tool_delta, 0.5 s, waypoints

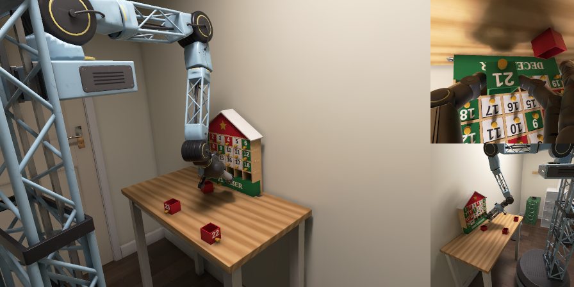R -4 453 1123, 32 68 66, -82 -16 56, 46, tips 0 -36 176, 30 99 175, 0 33 177, -30 98 175. Camera 562, -2 25 97, 100 7 0

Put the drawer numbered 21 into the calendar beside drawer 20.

R475594555496495495485t500512497i500501500m500482495r500500500
